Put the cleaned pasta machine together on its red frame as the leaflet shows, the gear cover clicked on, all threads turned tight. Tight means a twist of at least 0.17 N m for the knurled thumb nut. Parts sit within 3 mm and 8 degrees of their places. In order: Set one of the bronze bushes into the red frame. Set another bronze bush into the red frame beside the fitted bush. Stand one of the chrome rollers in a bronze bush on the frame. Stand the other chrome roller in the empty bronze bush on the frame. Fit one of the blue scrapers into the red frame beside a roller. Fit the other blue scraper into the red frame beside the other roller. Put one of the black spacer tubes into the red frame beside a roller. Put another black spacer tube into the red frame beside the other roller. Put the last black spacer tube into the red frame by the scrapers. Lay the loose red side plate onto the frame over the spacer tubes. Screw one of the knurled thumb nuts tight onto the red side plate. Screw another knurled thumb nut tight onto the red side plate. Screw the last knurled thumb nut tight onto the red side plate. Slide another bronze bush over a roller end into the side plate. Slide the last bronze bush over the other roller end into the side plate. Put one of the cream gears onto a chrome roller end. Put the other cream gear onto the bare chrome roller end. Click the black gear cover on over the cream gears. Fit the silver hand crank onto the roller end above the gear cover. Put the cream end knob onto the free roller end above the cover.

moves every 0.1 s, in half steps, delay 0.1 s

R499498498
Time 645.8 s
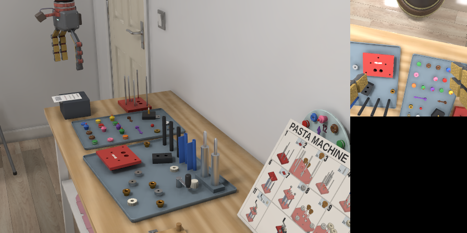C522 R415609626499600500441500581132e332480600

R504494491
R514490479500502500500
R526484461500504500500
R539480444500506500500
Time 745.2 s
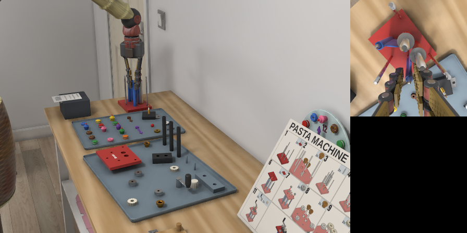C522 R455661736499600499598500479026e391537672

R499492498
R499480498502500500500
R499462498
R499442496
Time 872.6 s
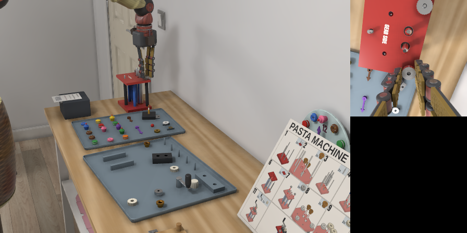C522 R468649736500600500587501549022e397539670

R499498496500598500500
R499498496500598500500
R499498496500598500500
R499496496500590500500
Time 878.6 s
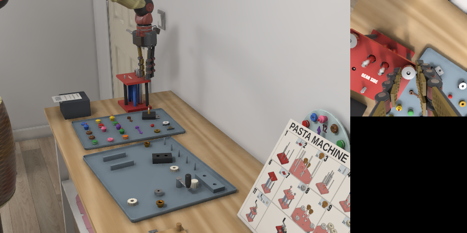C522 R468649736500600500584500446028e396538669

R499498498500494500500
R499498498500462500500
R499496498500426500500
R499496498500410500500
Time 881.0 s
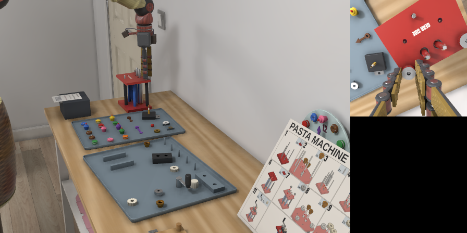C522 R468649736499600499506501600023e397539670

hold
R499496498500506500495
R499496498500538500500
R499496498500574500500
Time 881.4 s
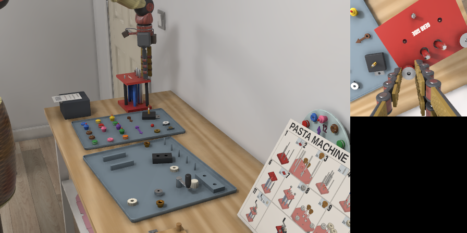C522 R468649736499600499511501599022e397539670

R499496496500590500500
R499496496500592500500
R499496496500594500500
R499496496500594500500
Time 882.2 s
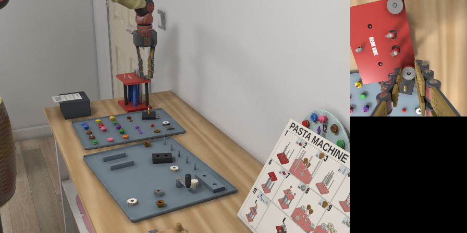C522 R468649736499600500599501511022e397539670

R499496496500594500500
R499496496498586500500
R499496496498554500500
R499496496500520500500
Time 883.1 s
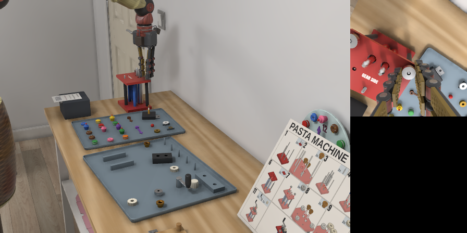C522 R468649736499600500584501446022e397539670

hold
hold
hold
R499496498500474500500
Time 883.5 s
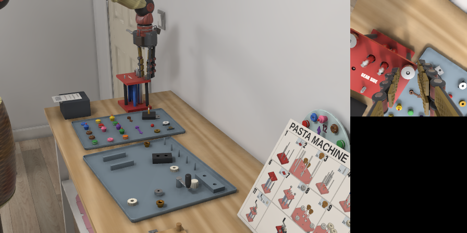C522 R469649736499600500584501446031e397539670

R499496498500430498500
R499496498500400498500
R497496497500390500500
R499496496500388500500
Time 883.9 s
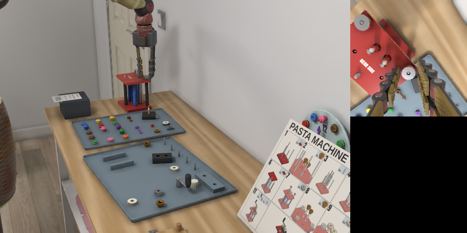C522 R468649736500600499600500497031e396539670

R499496496500388500500
R499496496500388500500
R499496498502388500500
R499496498502388500500
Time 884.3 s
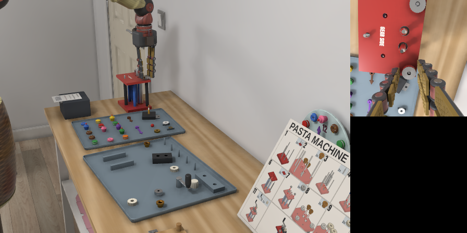C522 R468649736500600499569501572031e396538670

R499496496500388500500
R499496496500414500500
R499496498500458500500
hold
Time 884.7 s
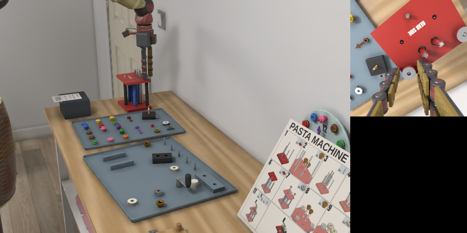C522 R468649736499600500508500600031e397539670

hold
R499496496500500500500
hold
hold
R499496496500500500487
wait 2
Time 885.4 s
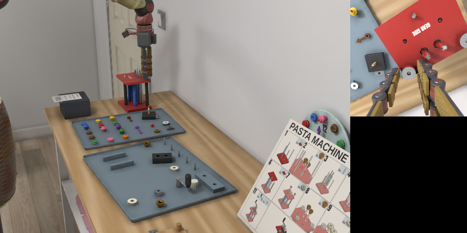C522 R469649736499600499506501600031e397539670

hold
hold
hold
hold
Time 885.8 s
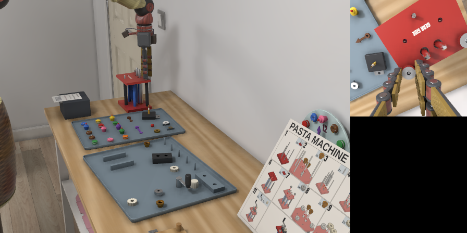C522 R469649736499600499506501600022e397539670

R499496498500500500495
R499496498500522500500
R499498496500558500500
R499498496500584500500
R499498496500592500500
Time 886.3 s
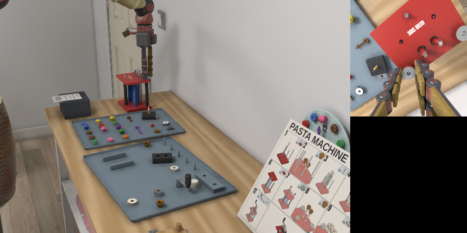C522 R469649736499600499533501594022e397539670

R499498496500592500500
R499498496500592500500
R499498496500594500500
R499498496500594500500
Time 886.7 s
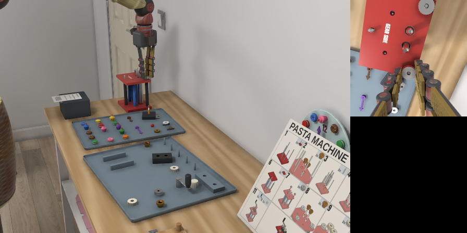C522 R469649736499600499585501552022e397539670

R499498496500594500500
R499498496500592500500
R499498496500592500500
R499498496500594500500
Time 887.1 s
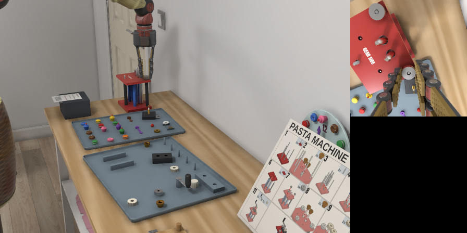C522 R468649736499600500599501486022e397539670

R499498496500574500500
R499498496500536500500
hold
hold
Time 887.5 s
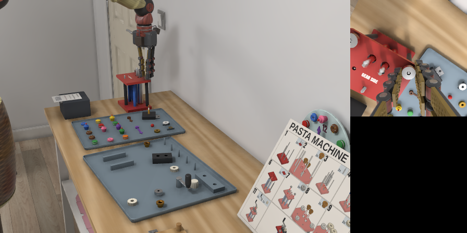C522 R468649736499600500584500446022e397539669

R499498496500498500510
R499498496500498500509
hold
hold
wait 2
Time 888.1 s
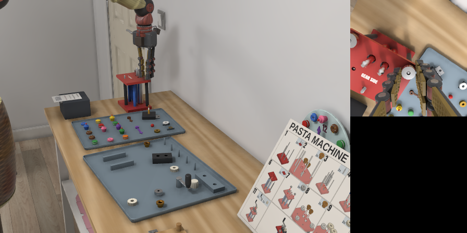C522 R469650736499600500584501446031e397539669

R499494498500492500500
R499494498500454500500
R499496498500412500500
R499496498500392500500
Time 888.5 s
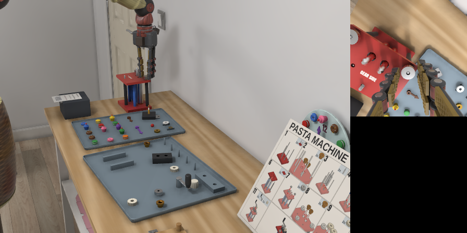C522 R469649736499600499594501467031e397539670

R499496498500388500500
R499496496502388500500
R499496496502388500500
R499496496500388500500
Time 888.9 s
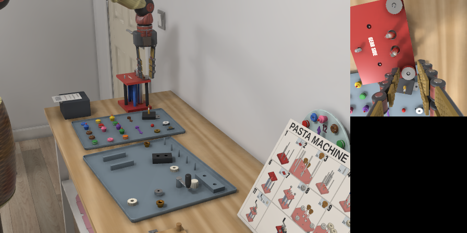C522 R469649736499600500588501547031e397539670

R499496498500388498500
R497496497500390500500
R499496496500396500500
R501496496500434500500
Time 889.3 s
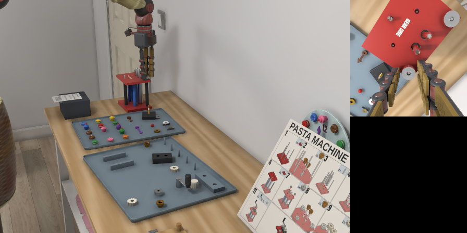C522 R468649736499600499526501597031e397539670

R499496496500476500500
hold
hold
R499496498502500500487
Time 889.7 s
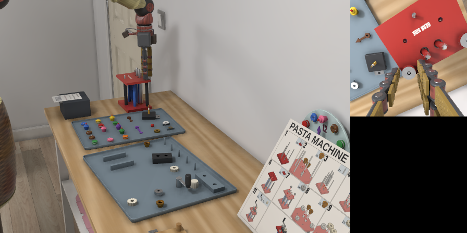C522 R469649736499600499506501600031e397539670

hold
R499496496
hold
hold
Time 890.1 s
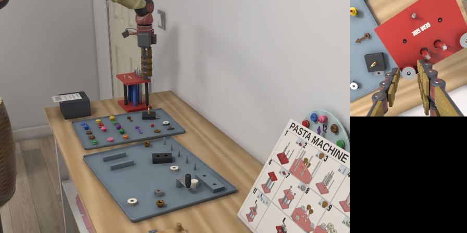C522 R469649736499600500506500600030e397539669

hold
hold
hold
R499496496500508500500
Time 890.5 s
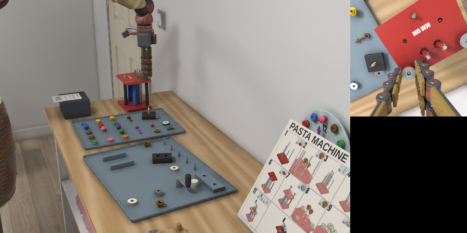C522 R469649736499600500506500600022e397539669

R499496498500540500495
R499496498500572500500
R499496498500588500500
R499496498500592500500
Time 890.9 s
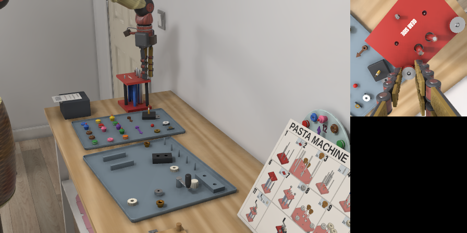C522 R468649736499600500541501591022e397539670

R499496498500594500500
R499496498500594500500
R499498496500594500500
R499498496500592500500
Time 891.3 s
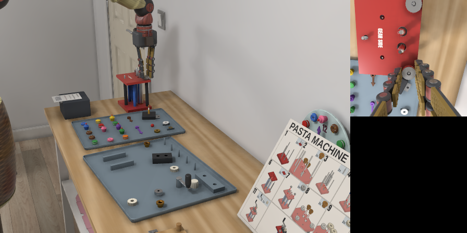C522 R468649736499600500593501536022e397539670

R499498496500592500500
R499498496500594500500
R499498496500594500500
R499498496500586500500
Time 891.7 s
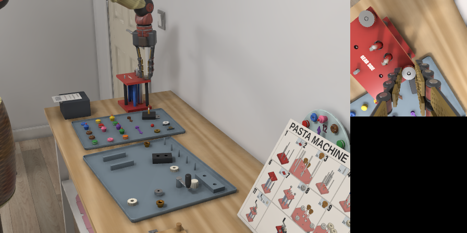C522 R468649736500600500595500468022e397539670

R499498496500554500500
R499498496500520500500
hold
hold
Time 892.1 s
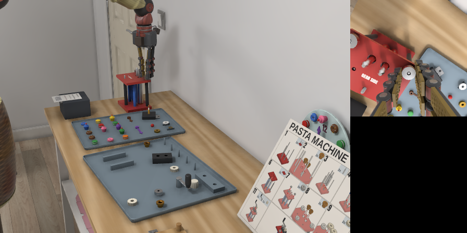C522 R468649736500600500585500447022e397539670

R499498496500500500510
R499498496500500500509
hold
hold
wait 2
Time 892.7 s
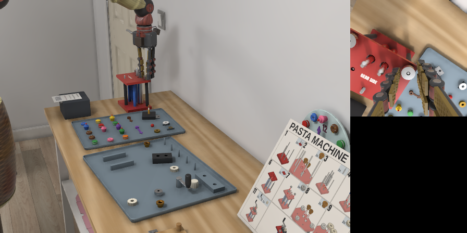C522 R469650736500600499584500446031e397539670

R499494498500492500500
R499494498500454500500
R499496498500414500500
R499496496500392500500
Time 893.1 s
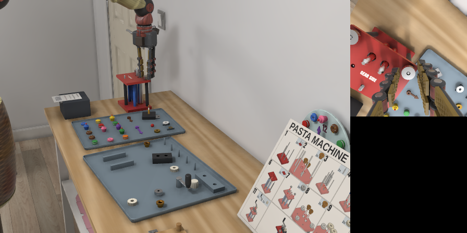C522 R469649736500600499594500467031e397539670

R499496496500388500500
R499496496502388500500
R497496497502388500500
R499496498500388500500
